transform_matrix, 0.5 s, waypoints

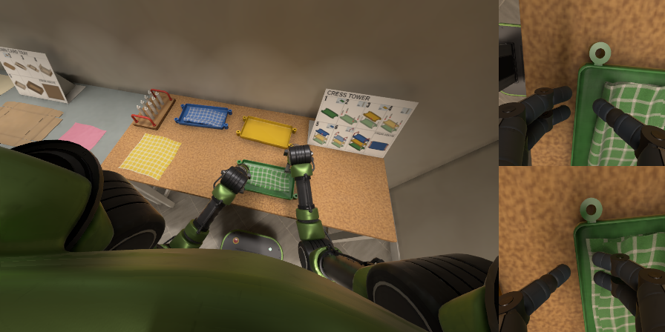R 519 -94 59, 0 0 -100, -100 1 0, 23, tips 0 -21 146, 12 19 147, -12 19 147. L 369 113 59, 0 0 -100, 100 -1 0, 22, tips 0 20 145, 12 -19 147, -12 -19 146. Base. Camera 94 15 811, 45 10 -89, 22 -97 0
right matrix: -0.009 -1.000 0.001 0.519 -1.000 0.009 0.005 -0.094 -0.005 -0.001 -1.000 0.059; gripper: 0.023; thumb: 0.000 -0.021 0.146; index: 0.012 0.019 0.147; middle: -0.012 0.019 0.147
left matrix: 0.008 1.000 -0.001 0.369 1.000 -0.008 -0.002 0.113 -0.002 -0.001 -1.000 0.059; gripper: 0.022; thumb: 0.000 0.020 0.145; index: 0.012 -0.019 0.147; middle: -0.012 -0.019 0.146
base: 0.000 0.000 0.000

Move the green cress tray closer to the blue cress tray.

right matrix: -0.009 -1.000 0.002 0.524 -1.000 0.009 0.005 -0.094 -0.005 -0.002 -1.000 0.024; index: 0.012 0.020 0.147; middle: -0.012 0.020 0.146
left matrix: 0.003 1.000 -0.001 0.364 1.000 -0.003 -0.001 0.113 -0.001 -0.001 -1.000 0.024; gripper: 0.023; middle: -0.012 -0.019 0.147
